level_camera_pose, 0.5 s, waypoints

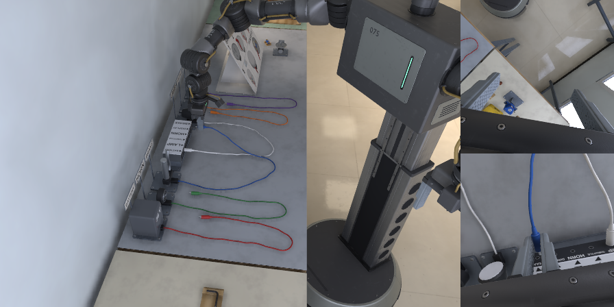R -115 1027 1239, 0 100 0, -14 0 -99, 11. L 405 624 460, 0 100 0, 48 0 -87, 110. Camera 1956, 0 69 72, 100 0 0
R471757560500600500486500401011 L601656365500600500548500413110

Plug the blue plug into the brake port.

R469762562500600500486500401000 L601656365500600500549500413110
